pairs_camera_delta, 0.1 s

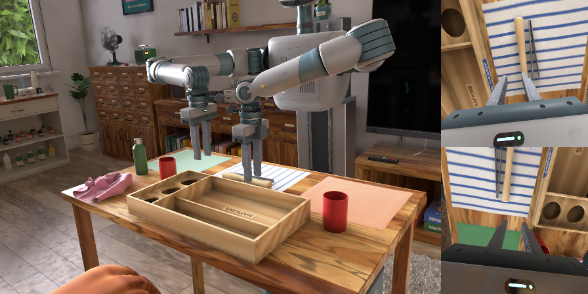R -61 24 1253, 6 96 29, -64 26 -72, 40. L 100 86 1144, 6 96 28, 64 -25 73, 40. Base. Camera 460, -6 -96 -28

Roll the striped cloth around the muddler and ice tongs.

R: position x=+20 y=+43 z=-22 rotation rx=-0.3 ry=+0.0 rz=+0.0 | L: position x=+14 y=+18 z=-35 rotation rx=-0.2 ry=+0.0 rz=+0.0 | base forward=+0 left=+0 turn_left=+0.0
